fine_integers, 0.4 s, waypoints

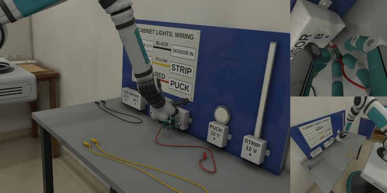R 696 -136 860, 65 15 -75, -76 22 -61, 8, tips 0 -11 144, 27 -9 147, 10 8 145, -9 8 145, -27 -9 147. Base. Camera -113 -912 1301, 62 73 -29, 77 -64 5
69563,-13595,85957,-15879,18828,-4285,825,0,-1088,14417,2687,-912,14693,1036,786,14481,-920,844,14477,-2686,-872,14662,0,0,0

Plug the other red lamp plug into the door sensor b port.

70600,-13568,85878,-15868,18800,-4309,0,0,-988,14367,2697,-920,14689,475,604,14216,-458,621,14217,-2669,-877,14665,6,1,1
